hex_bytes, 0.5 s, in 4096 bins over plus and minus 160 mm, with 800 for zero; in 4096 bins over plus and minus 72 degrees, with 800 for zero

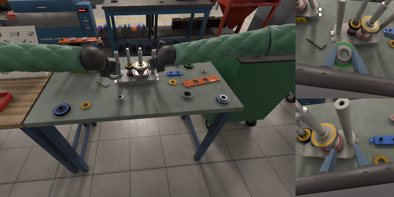R 37 457 688, -23 70 67, 95 0 32, 44. L -167 416 593, 13 71 69, 98 0 -19, 37. Base. Head -6 45. Camera 576, 0 72 69, 100 0 0

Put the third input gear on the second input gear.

893D7A9748327FF7D398DBF798E7F282E7FF7D7FFF800800800800800
